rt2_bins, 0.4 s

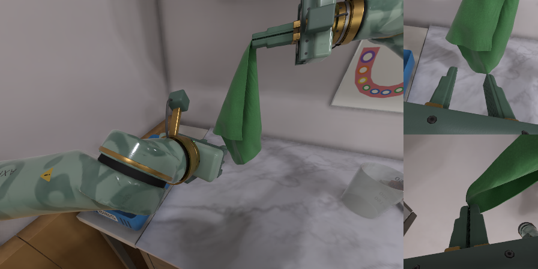R 513 -303 425, 68 71 -18, -36 10 -93, 2. L 464 -175 219, 52 -74 -44, -82 -57 0, 39. Base. Head -25 32. Camera 228 -38 423, 77 -36 -53, -42 -91 0

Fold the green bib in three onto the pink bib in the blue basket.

0 129 126 128 154 151 107 248 128 128 128 128 128 128 165 128 128 128 128 128
